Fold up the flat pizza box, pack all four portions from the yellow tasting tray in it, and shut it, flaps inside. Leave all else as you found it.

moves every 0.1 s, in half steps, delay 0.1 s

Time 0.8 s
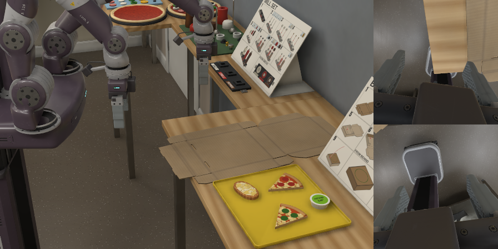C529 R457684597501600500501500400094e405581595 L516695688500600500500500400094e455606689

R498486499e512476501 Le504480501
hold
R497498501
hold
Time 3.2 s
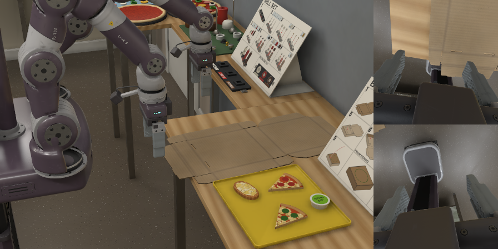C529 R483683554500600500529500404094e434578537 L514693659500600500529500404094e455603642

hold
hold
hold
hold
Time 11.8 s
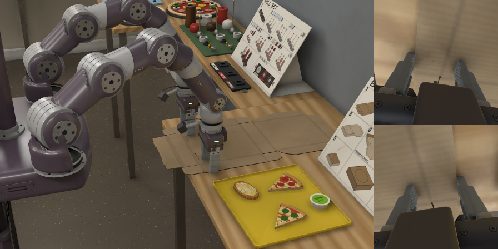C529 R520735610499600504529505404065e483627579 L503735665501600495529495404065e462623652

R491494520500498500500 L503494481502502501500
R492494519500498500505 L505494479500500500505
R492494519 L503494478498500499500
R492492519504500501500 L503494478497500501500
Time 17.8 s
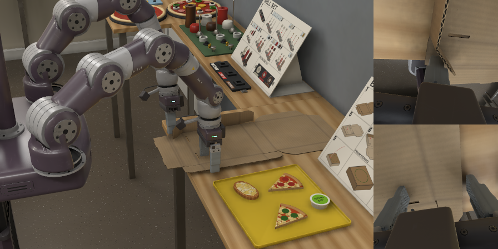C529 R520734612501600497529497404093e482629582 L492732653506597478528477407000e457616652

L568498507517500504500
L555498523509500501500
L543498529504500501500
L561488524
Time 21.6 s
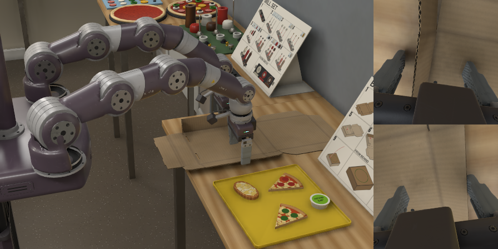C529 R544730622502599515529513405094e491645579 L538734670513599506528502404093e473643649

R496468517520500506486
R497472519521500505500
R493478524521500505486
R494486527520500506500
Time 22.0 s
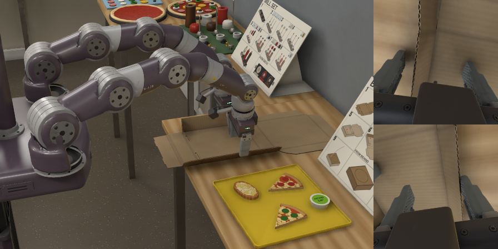C529 R543724625498596529528528408063e492638576 L538734670513599507528503404092e473643649

R494496527518500505487
R491504528514500505500
R491514528512500503489
R491526528
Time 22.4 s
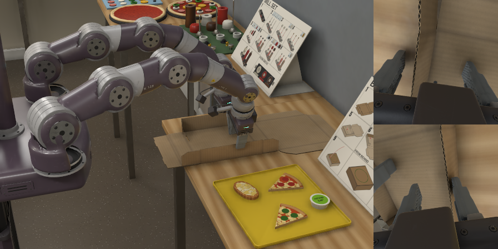C529 R542724629496593536527536411040e492639575 L538734670513599507528503404093e473643649

R492530526504500501496
R494538520
R494538515
R495540514
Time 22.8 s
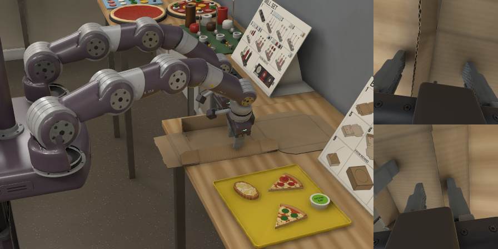C529 R541727633496592538527538412036e492645577 L538734670514599507529503404092e473644649

R496536509
R500516500
R502494489
R507480471500500500500
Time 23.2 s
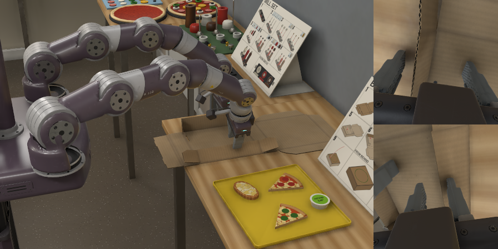C529 R541727633495592538527538412036e492645578 L538734670514599507529503404093e473643649

R513472456498500499494
R510468442496500499500
R506468434494500498470
R492474422494498501500
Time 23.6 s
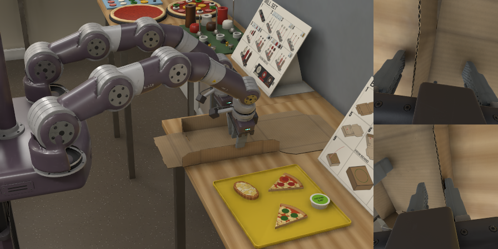C529 R543722624496593536527536411015e492638573 L538734670513599506528502404093e473643649

R475486416496498507500
R447506433
R420526453499498504500
R404538467499498504500
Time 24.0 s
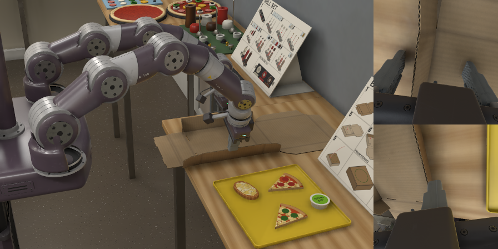C529 R535721610493594534527535410000e491626566 L538734670513599506528502404093e473643649

R402540470499498504500
R403538468499498504500
R405536472499498504500
R419528498496500502500
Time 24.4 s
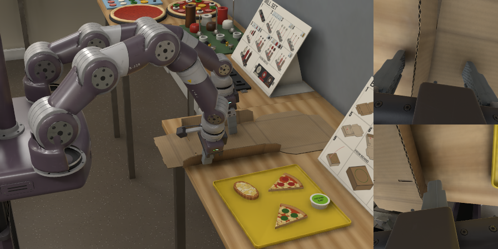C529 R515729604491593535528536411000e486620565 L538734670513599506528502404093e473643649

R439516529492500502500
R464506550485500497500
R484502559479498495500
R503506563476498496500
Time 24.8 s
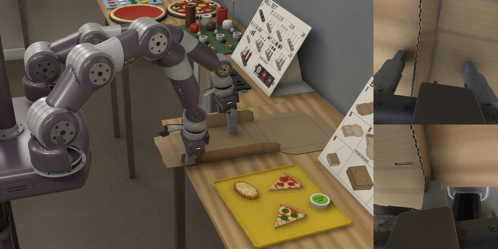C529 R504732612493596525528526408000e479618575 L538734670514599507528502404093e473643649

R526506561476498493500
R551500546478500493500
R563500528483500493500
R561498510
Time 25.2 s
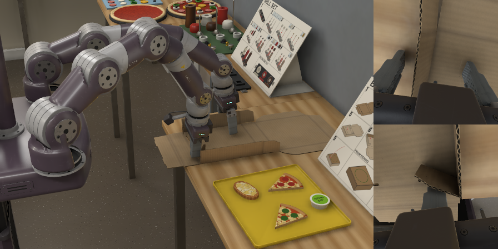C529 R511732622496599511529512405000e478623583 L538734670514599506528502404094e473643649

R547500498497500498500
R522498510
R496496531
R477492552 L494522494
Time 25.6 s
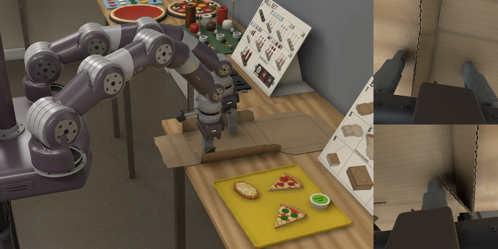C529 R518732624497600508529508405000e481629584 L538734670514599506528502404093e473643649

R462490556499500497500 L495522489507500504493
R438486528498500496500 L496522488
R419484491497500493512 L496522488505500503492
R409484467496500492500 L497522486
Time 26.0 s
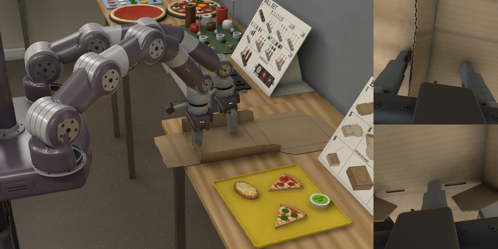C529 R508730632499600506529506405000e476628589 L538734668513599506528502404077e473643648

R411486457497500491539 L497522486506498502494
R422490445497500486500 L497522483
R432496432498500484539 L497522486505500503493
R442502425500500483500
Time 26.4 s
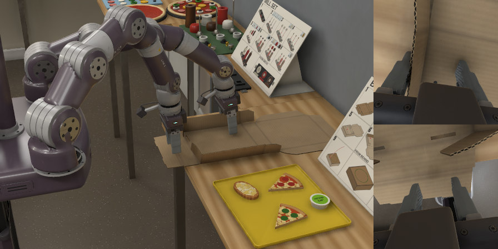C529 R489728621510599505530502404079e462612587 L539734666513599507529503404062e473643646

R452506429501500484515e467472485
R462508443502500489500e474486485
R475510459502502494500
R488508475
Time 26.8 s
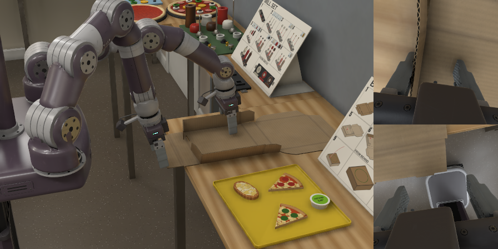C529 R481729610518598506530501405094e457608585 L539734666513599507529503404062e473644646

hold
hold
hold
hold
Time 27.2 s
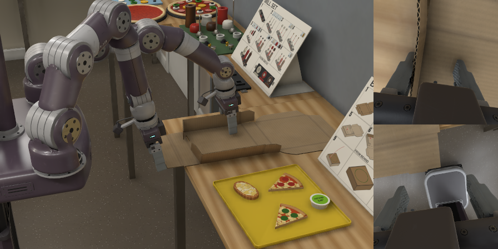C529 R480729608519598506529500404094e455609583 L539734666513599507529503404062e473644646

hold
R502502497
hold
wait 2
R505518503
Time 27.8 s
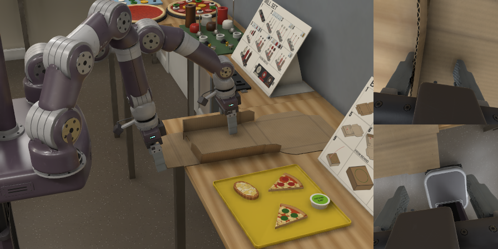C529 R480730608519598506529500404094e456609583 L539734666513599507529503404062e473644646

R508538506
R511560505
R514572507501500498500
R513576509
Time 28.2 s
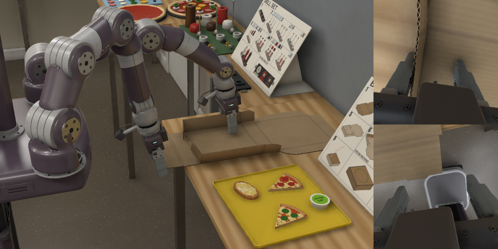C529 R482739609519598506529500404094e458620586 L539734666513599507529503404062e473644646

R516568508
R522540507
R526510508
R520482506
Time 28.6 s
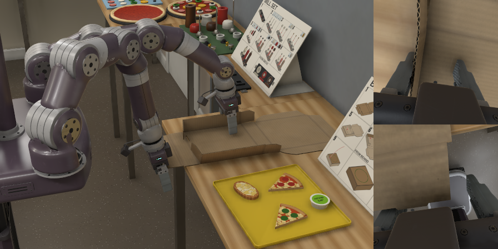C529 R485750611520598506529500404094e460629588 L539734666513599507529503404062e473644646

R515466506
R519456508 L493524496
R525456510
R529460510
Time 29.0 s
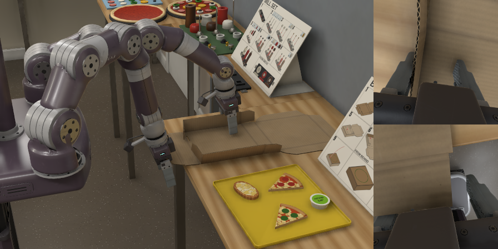C529 R487745612520598507531500405093e462624587 L539734666514599507529503404062e473644646

R534468511
R535476509
R535478509
R528476505
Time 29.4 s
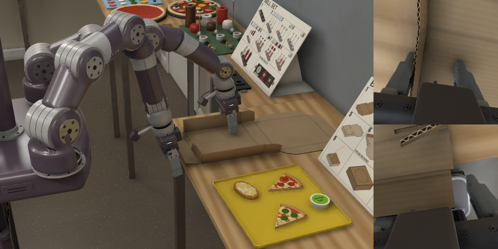C529 R493737614521598507530501405094e465618587 L539734666514599507529503404062e473644646

R521474505
R519472503
R521472505
R524476504503502502500
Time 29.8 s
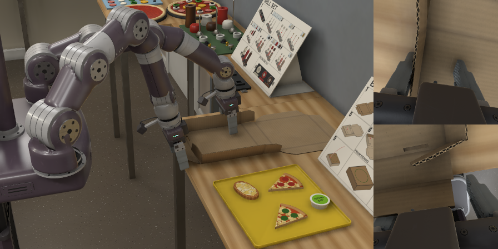C529 R498732615520598506530500405093e466614586 L539734666514599507529503404062e473644646

R525480505508502503500
R528486505512502503500
R529490503512502503500
R522494500509502501500
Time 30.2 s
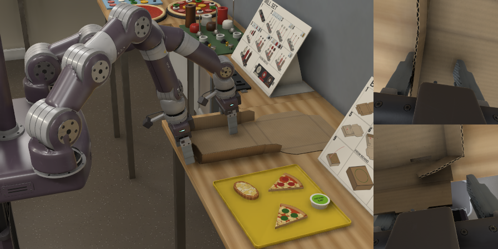C529 R502728616519598511529505405094e468612584 L539734666513599507529503404062e473644646

hold
hold
hold
R516496498503500507500
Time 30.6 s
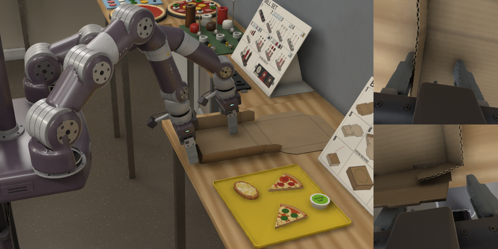C529 R504727617518597514529509405094e470612582 L539734666513599507529503404062e473644646

R528492497504500515500
R531484501508500520500
R527478506512498522500
R528478509513498523500
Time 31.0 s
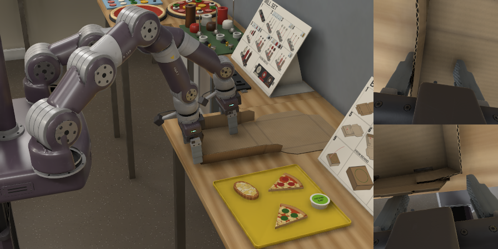C529 R508725616507598517529515405094e475613578 L539734666514599507529503404062e473644646

R533482515512498525500
R535492524510498521500
R531502533506500516500
R522508539502500511500
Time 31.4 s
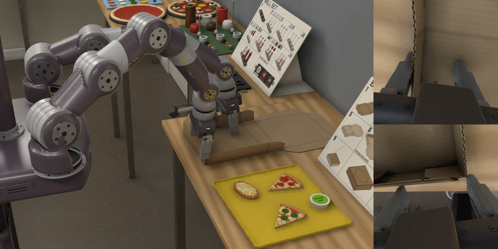C529 R513722619489597524528526408094e482619576 L540734666515599507530502405063e473644646

R513516538502498508500 L485524497
R510524536503498502500
R510532528504502498500
R502530518498520499500
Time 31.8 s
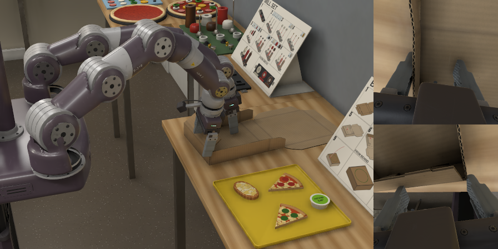C529 R514722621484597520525523406094e483623579 L540734666515599509530504405062e473644646

R503502507499498502500 L504504508500500500500
R501496506
R502498504506490502500
hold
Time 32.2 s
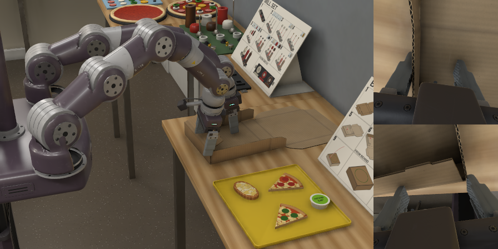C529 R515722622484597518525521405094e482623579 L541734668515599508530503405063e473643647

L495504497502500501500
hold
hold
hold
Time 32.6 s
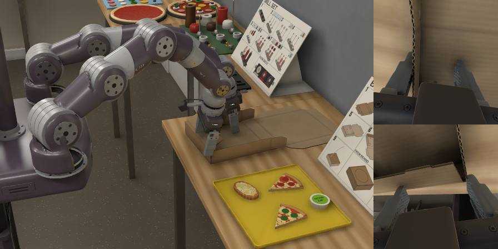C529 R515722622484597520525523406094e483622578 L541734668515599508530503405062e473643647

R497502498500500500460 L491504496503490507500
L489508495503480509500
R503502499504494501515 L490518493503482507500
R512500503507486500500 L492526490
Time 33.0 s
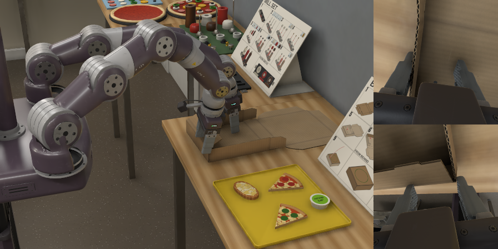C529 R515723621483597519525523406058e483622578 L540734668511599510537505407065e474645646

R525502510507484500500 L494528491
R531508511504484501500
R531510511504488498500 L493528496
R527512511502492497500
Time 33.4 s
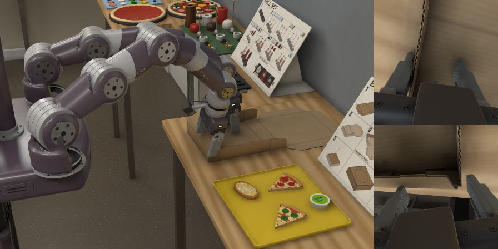C529 R519723623480596522536528411094e486628578 L540734667512599509539504408064e474646646

R519518508
R514522505498500496500
R509518501
hold
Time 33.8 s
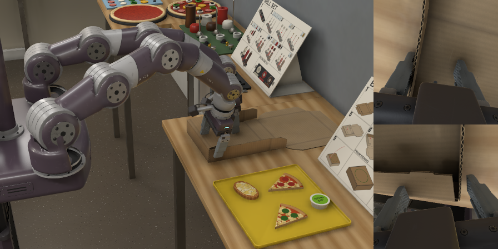C529 R521725624481596522540528412094e487631579 L540734667512599509539504408064e474646646

hold
R498506499492522502500
R494504498487542501500
R490502493484556502500
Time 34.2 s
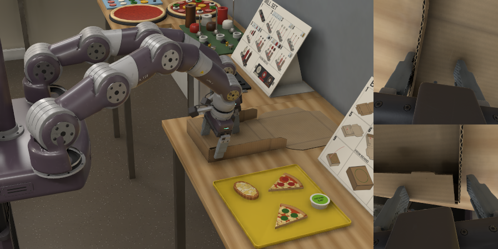C529 R521725624483596521531526409094e486630579 L540734667512599509539504408064e474646646

R486502488484562502500
R482502488484566502500
R479502488486566500500
R478502493488568499500
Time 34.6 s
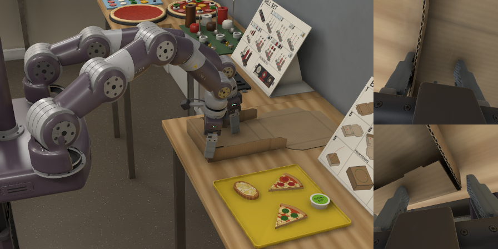C529 R519725624490598519494519402094e483625579 L540734667512599509539503408064e474646646

R478502500489572498500
R488502507489574498500
R502502516489572498468
R514502515490576500500
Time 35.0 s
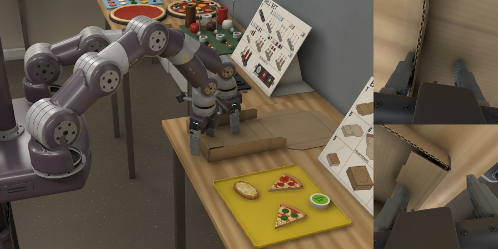C529 R515724624501599516448514416094e478620582 L540734667512599509539503408064e474646646

R522502507490576500460
R521506497487568501482
R519512493487556501486
R514520490488534507500
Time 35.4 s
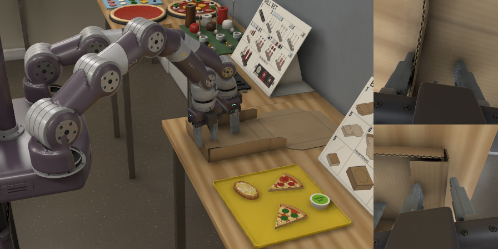C529 R518724627507600507413510452044e477623585 L540734667512599508539503408064e474646646

R511528491492514512497
R508534491493504514500
R503530492493500517500
R496524492494500515497
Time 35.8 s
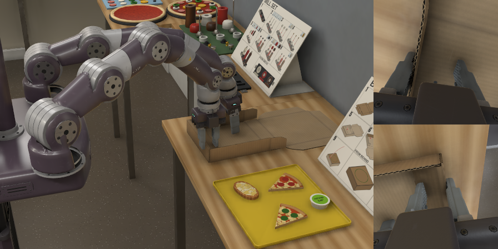C529 R520727626501600500406501466034e480630587 L540734667512599508539503408064e474646646

R488520489495500514490 L493526496506500506503
R485512490496500509484 L493516496
R490506491497498505490 L493502496507500504504
R491504492498500503490 L494476498505506503500
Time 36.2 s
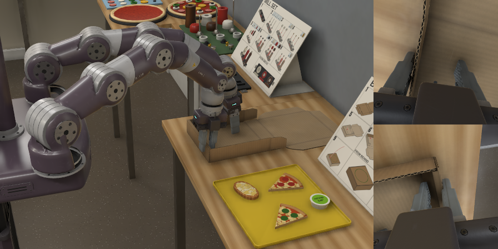C529 R518729625492600497406491466022e481633587 L540734668511599509539504408068e474645646

R491502492499500502490 L494450501503512502490
R493502493498500503490 L494424498500510500500
R492502494497498505490 L485424487494504501464
R490506493496500507491 L456438473478500504500
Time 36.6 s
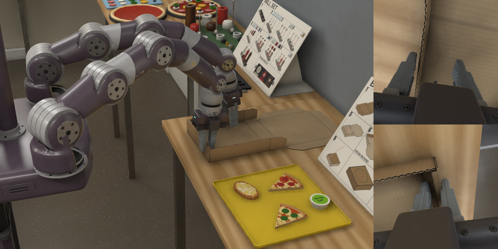C529 R518728625494600499406494465018e481631586 L539725668512599509533505406045e471635646

R494508498494500506491 L424462458463500509474
R494510501494500506491 L404484452453502509500
L404490457451502508497
L409498456454502507500
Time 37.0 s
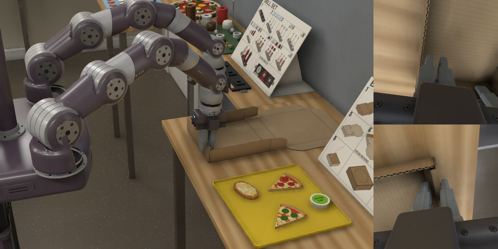C529 R518729624493600496406493466018e480632587 L526718662508599489532486406009e466624649

L418502454459504506495
L435504461469504503500
L454502471479502503500
L475502483488502504500
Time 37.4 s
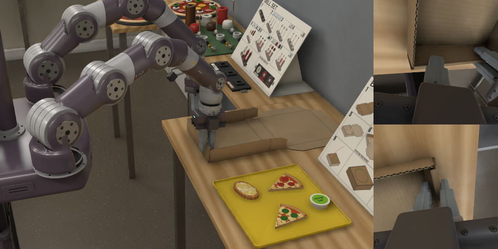C529 R518729624494600496406493467017e480632587 L510718654505592462531463413000e460619654

hold
hold
hold
hold
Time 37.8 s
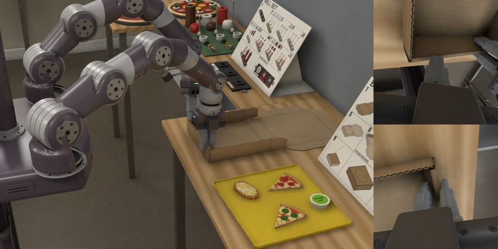C529 R517729624494600496406492467017e480632587 L507718652503590457531458414000e459619655

hold
hold
L501498496
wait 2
L498500499
hold
R495504497
R495500497
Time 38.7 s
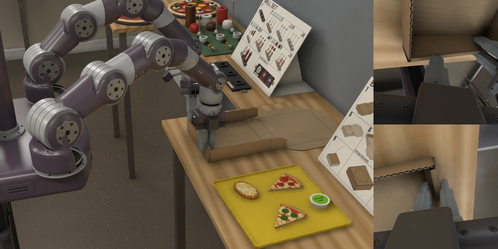C529 R517729624494600496406492467017e480632587 L507718652503590457531458414000e459619655

R495498497
hold
hold
hold
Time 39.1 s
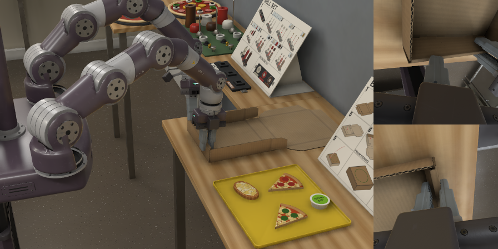C529 R518728624493600496406492466016e480632587 L507718652503590457531458414000e459619655

hold
hold
hold
R495496497
R495494497
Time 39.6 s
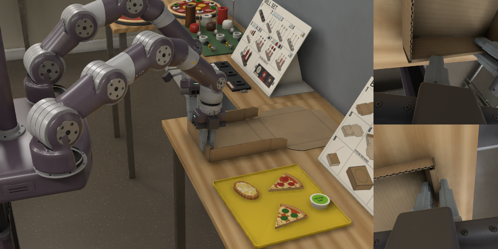C529 R518728624493600496406492466016e480631587 L507718652503590457531458414000e459619655

hold
R494498498499498504490
hold
R495500497499498504493
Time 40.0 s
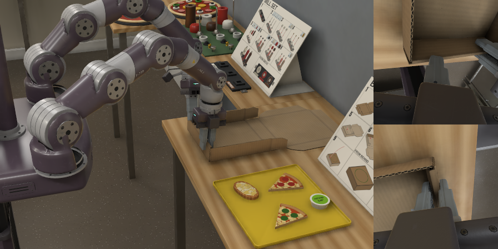C529 R518727624493600496406492466013e480631587 L507718652503590457531458414000e459619655

R496502495501498506495
R496502495501498506495
R495502497501500503495
R495500497499500504500
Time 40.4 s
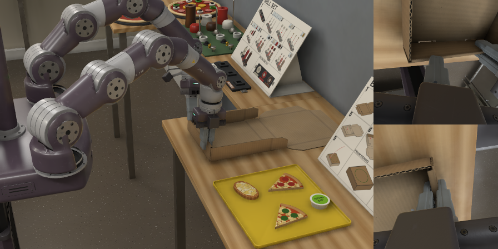C529 R517727624492600496407492466009e480631587 L507718652503590457531458414000e459619655

hold
hold
hold
R495502497499500504508 L500508500499498497500
L501518503
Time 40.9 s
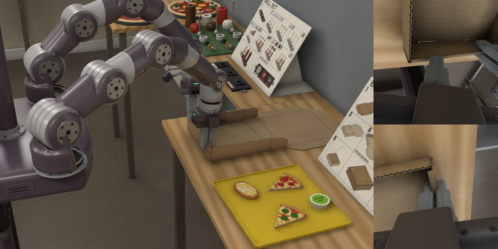C529 R517727624493600496406492466009e480631587 L507718652503590457531458414000e459619655

L501522503
L500520500
R499494497502498501508 L499518497
R499494497502498501500 L499520497
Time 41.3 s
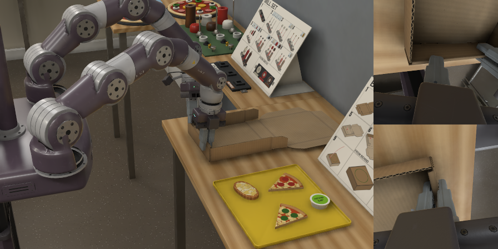C529 R517728624491600496406490466011e480632587 L507722652504590456531457415000e460622656

L498522499
R499496497 L499526497
hold
L498526499
